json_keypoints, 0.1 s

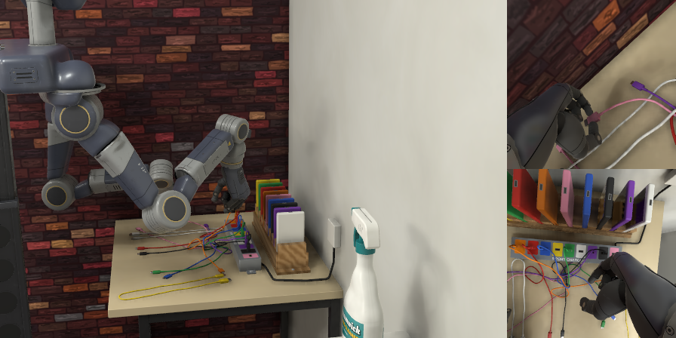R 465 -53 159, -43 54 -73, 60 -43 -67, 16, tips 15 25 124, 16 69 125, 6 43 75, -10 40 66, -21 39 60. L 391 224 22, 3 8 -100, -33 -94 -9, 4, tips 18 -32 107, 19 -59 108, 6 -43 67, -10 -40 60, -21 -39 54. Base. Camera -72 -1752 739, 34 91 -26, 94 -35 -1
{"right": {"points": [515.9, -117.2, 246.8, 453.6, -45.0, 171.7, 475.4, -60.8, 147.2], "thumb": [15.1, 24.6, 124.2], "index": [15.6, 68.5, 125.3], "middle": [6.3, 43.5, 74.8], "ring": [-9.8, 40.2, 65.7], "little": [-20.9, 38.6, 59.5]}, "left": {"points": [387.4, 213.8, 141.3, 386.8, 212.5, 20.8, 394.6, 234.9, 22.8], "thumb": [18.1, -32.3, 106.8], "index": [18.6, -58.8, 108.4], "middle": [6.4, -43.5, 66.9], "ring": [-9.6, -39.6, 59.6], "little": [-21.1, -39.3, 53.7]}, "base": [0.0, 0.0, 0.000]}

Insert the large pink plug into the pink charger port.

{"right": {"points": [516.1, -117.1, 246.7, 453.8, -44.9, 171.6, 475.6, -60.7, 147.1], "thumb": [15.2, 24.4, 124.2], "index": [15.5, 68.7, 125.3], "middle": [5.5, 43.5, 74.1], "ring": [-9.8, 40.2, 65.4], "little": [-21.5, 38.5, 59.5]}, "left": {"points": [389.7, 191.0, 162.3, 392.8, 190.2, 41.9, 399.7, 208.9, 43.6], "thumb": [18.5, -39.8, 103.0], "index": [20.2, -50.7, 104.3], "middle": [6.3, -43.5, 64.9], "ring": [-9.7, -40.7, 57.5], "little": [-21.0, -40.2, 52.6]}, "base": [-0.2, -0.2, 0.000]}
